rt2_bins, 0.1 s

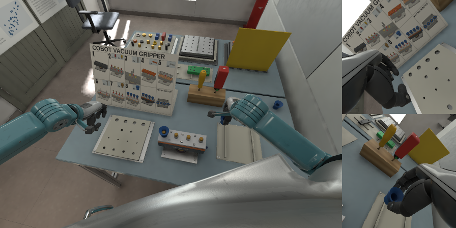R 339 -327 158, 0 -1 -100, 81 -58 1, 30, tips 15 23 124, 24 68 125, 6 69 125. L 481 150 139, 0 0 -100, -88 47 0, 14, tips 17 -26 106, 17 -68 108, 6 -44 74. Base. Head -17 56. Camera 88 -21 673, 53 -17 -83, -30 -96 0

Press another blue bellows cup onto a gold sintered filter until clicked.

0 129 147 131 128 127 139 215 128 128 128 128 128 128 128 128 128 128 128 128 128 128 128 217 128 128 128 128 128 128 128 128 128 128 128 128 128 128
